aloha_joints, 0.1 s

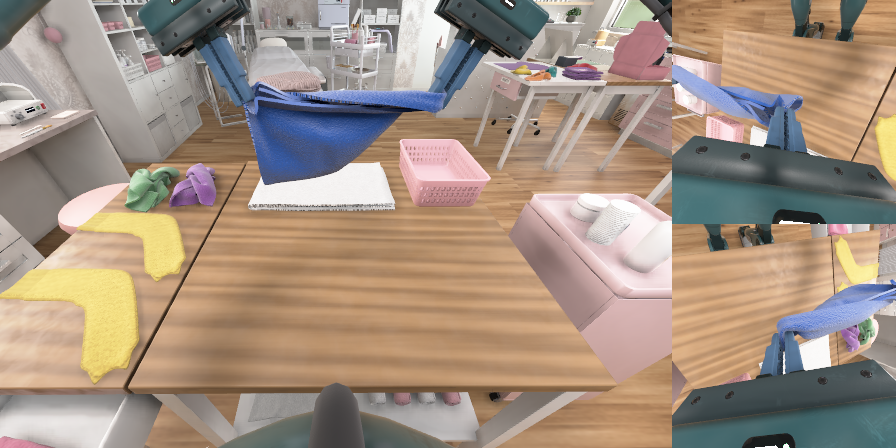R joints 110 32 -76 66 -60 105 -133, 500 -138 1180, -8 42 -90, 0 91 42, 5. L joints 111 28 -79 60 126 -109 45, 495 126 1183, -18 -43 -89, 0 90 -43, 3. Torso joints 341. Base. Head 0 40. Camera 110 0 1279, 77 0 -64, 0 -100 0
[1.945, 0.483, -1.371, 1.053, 2.192, -1.899, 0.791, 0.03, 1.926, 0.550, -1.323, 1.158, -1.039, 1.841, -2.319, 0.05, 0.341, 0.000, 0.000, 0.000, 0.002, 0.700]

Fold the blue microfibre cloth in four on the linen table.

[1.879, 0.551, -1.400, 1.183, 2.170, -1.807, 0.795, 0.00, 1.860, 0.618, -1.357, 1.283, -1.057, 1.750, -2.320, 0.00, 0.342, 0.000, 0.000, 0.000, 0.001, 0.699]
